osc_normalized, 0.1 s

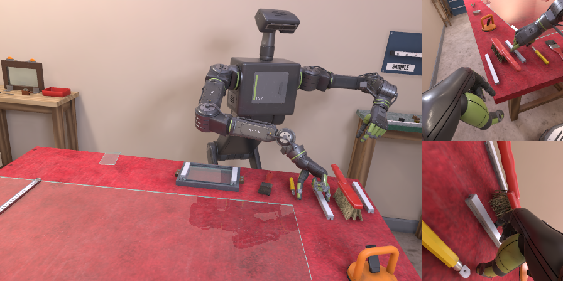R 614 -39 16, 49 -16 -86, 31 95 0, 53, tips 15 0 124, 15 93 125, 6 43 74, -10 40 66, -21 40 59. L 422 263 150, -16 -40 -90, -94 34 1, 18, tips 15 -24 125, 15 -70 125, 6 -43 75, -10 -40 66, -21 -39 60. Base. Camera 1535 -699 593, -90 28 -35, 27 96 7

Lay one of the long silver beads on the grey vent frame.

[0.001, -0.006, -0.005, 0.000, 0.000, 0.000, -0.10, 0.000, 0.000, 0.000, 0.000, 0.000, 0.000, 0.000, 0.000, 0.000, 0.000, 0.000, 0.000, 0.000, 0.000, 0.000, 0.000, 0.000, 0.000, 0.000, 0.000, 0.000, 0.63, 0.000, 0.000, 0.000, 0.000, 0.000, 0.000, 0.000, 0.000, 0.000, 0.000, 0.000, 0.000, 0.000, 0.000, 0.000, 0.000, 0.000, 0.000]
